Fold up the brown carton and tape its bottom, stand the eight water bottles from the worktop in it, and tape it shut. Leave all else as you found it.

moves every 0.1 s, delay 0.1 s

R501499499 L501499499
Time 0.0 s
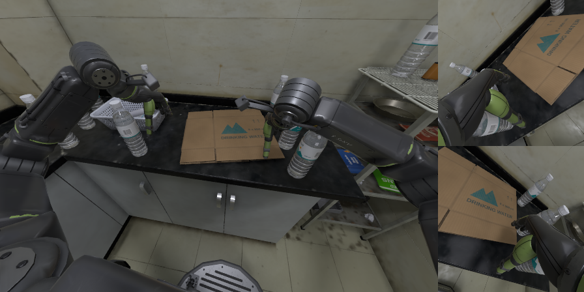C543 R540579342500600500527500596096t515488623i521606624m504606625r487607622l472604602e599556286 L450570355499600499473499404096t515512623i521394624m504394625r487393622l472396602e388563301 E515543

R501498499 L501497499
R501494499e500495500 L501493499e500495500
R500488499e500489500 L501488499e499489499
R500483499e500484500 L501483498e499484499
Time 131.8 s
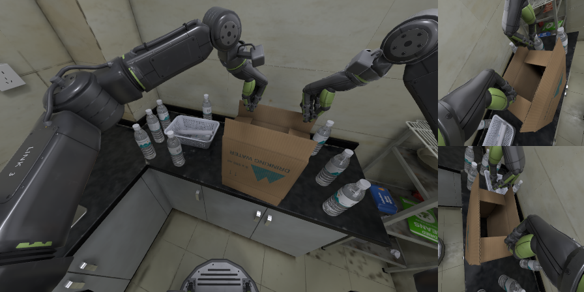C545 R568562342504600492451509586000t511542622i521548625m504551626r488550622l473552609e618555281 L524561357494600498410494457000t514456623i521448626m504451625r487449622l473447609e444534313 E500545

L498502508499508503500
L498500503500504502500
Lm501501500
hold
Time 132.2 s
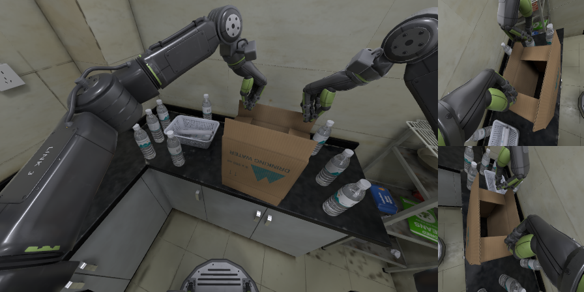C545 R567562342504600492451509586000t511542622i521548625m504551626r488550622l473552609e618555281 L524562360490599496406489466000t514458623i522449626m503450625r487449622l473447609e448534313 E500545

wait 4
R499499499
hold
Lt501498499i499502499
hold
hold
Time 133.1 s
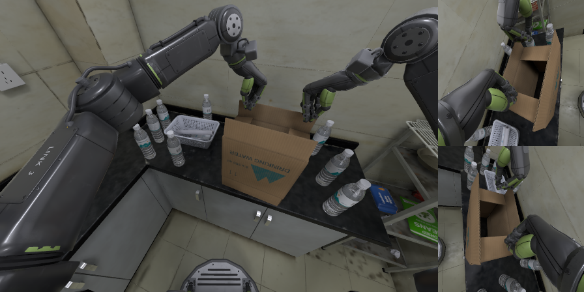C545 R568562342504600492450509586000t511542622i521548625m504551626r488550622l473552609e618555281 L524562360490599496407489466000t514458623i522449625m504450625r487449622l473447609e448534313 E500545

R498504498500501500500 L498504499500501500500
R497510497500502500500 L498510499501503499500
R495519497500504500500 L498519499501505499500
R493526496501506500500 L498525499500506499500
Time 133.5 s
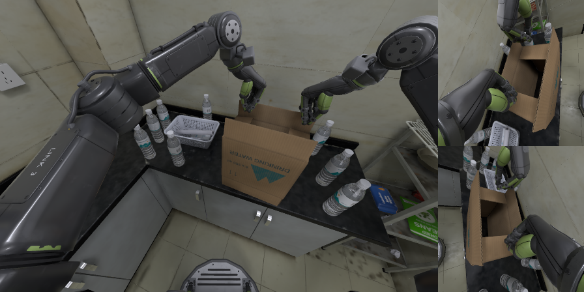C545 R567566341504600492453509588000t511542622i521548625m504551626r488550622l473552609e619558280 L523567361490600497405490470000t514458623i521449625m504450625r487449622l473447609e447538314 E500545

R493528496501506500500 L498527499500505499500e497515503
R494525497500504500500 L499525498501504499500
R495521498500503500500 L501521498501503499500
R495518500 L502517498
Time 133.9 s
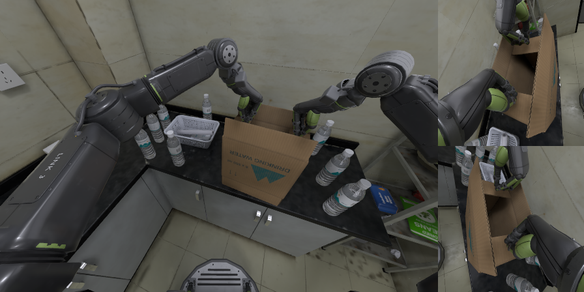C545 R564578341503600492459509591000t511542622i521548625m504551626r488550622l473552609e621562276 L524578361492600498403491476000t514458623i521449625m504450625r487449622l473447609e445544315 E500545

R495516501 L503516497
R495515502 L503515497
R496515502 L503515498
R497515501 L502515499
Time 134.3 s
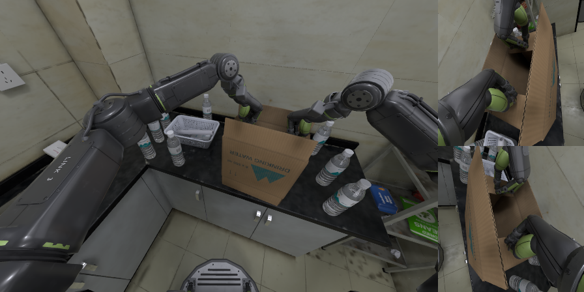C545 R563585342503600492460509591000t511542622i521548625m504550625r488550622l473552609e621565276 L525585360492600498403491476000t514459623i521449625m504450625r487449622l473447609e445548315 E500545

R499516499 L499515499
R500515497 L497515498
R501515494 L494515498
R502514493 L492514498
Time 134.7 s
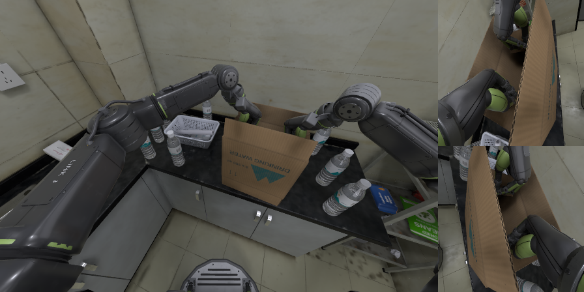C545 R563592341504600492460509591000t511542622i521548625m504551625r488550621l473552609e622567273 L525592360492600498403492476000t514459623i521449625m504451625r487449621l473447609e444552315 E500545

R503512492 L491512498e493505500
R503509493 L492509498
R501503496
R499498499 L498499499
